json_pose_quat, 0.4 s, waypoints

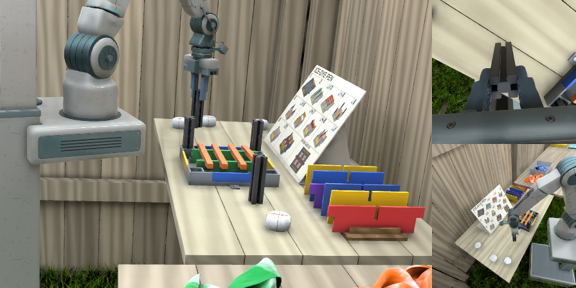R 443 94 153, -1 0 -100, 28 -96 0, 28. Base. Camera -481 -1554 544, 50 82 -28, 86 -50 8
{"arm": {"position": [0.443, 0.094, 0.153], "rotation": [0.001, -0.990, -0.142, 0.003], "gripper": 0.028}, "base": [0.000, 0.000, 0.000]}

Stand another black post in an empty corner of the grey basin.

{"arm": {"position": [0.418, -0.056, 0.175], "rotation": [0.000, -1.000, -0.013, 0.005], "gripper": 0.000}}
